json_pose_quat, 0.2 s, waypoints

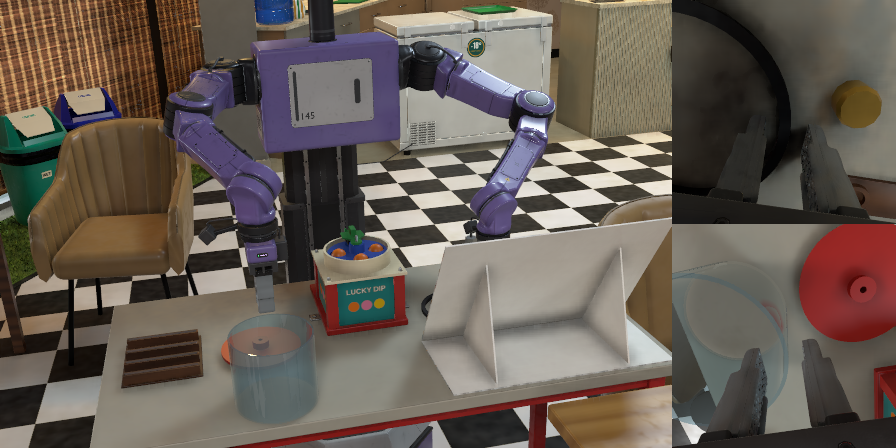R 664 -239 159, 0 0 -100, -100 1 0, 30. L 509 251 17, 0 0 -100, 1 100 0, 30. Base. Camera 1896 -327 770, -92 17 -36, 20 98 -5
{"right": {"position": [0.664, -0.239, 0.159], "rotation": [0.002, -0.703, 0.712, -0.001], "gripper": 0.030}, "left": {"position": [0.509, 0.251, 0.017], "rotation": [0.002, 0.004, 1.000, 0.000], "gripper": 0.030}, "base": [0.000, 0.000, 0.000]}

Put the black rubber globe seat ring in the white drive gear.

{"left": {"gripper": 0.000}}
